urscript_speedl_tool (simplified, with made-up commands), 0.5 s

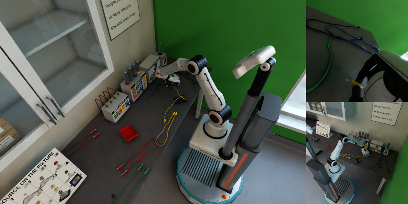R 89 1178 1274, -5 100 8, 86 0 51, 0, tips 27 53 153, 26 81 154, 9 64 89, -14 61 80, -31 59 72. Base. Camera 2049, -5 73 68, 100 7 0

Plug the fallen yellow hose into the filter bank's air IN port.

speedl(in_tool([0.000, 0.004, 0.057, 0.00, -0.01, 0.01]), a=5)
rq_move(255)
set_thumb([0.000, 0.000, 0.000])
set_index([0.000, 0.000, 0.000])
set_middle([0.000, 0.000, 0.000])
set_ring([0.000, 0.000, 0.000])
set_little([0.000, 0.000, 0.000])
set_base([0.000, 0.000, 0.000])
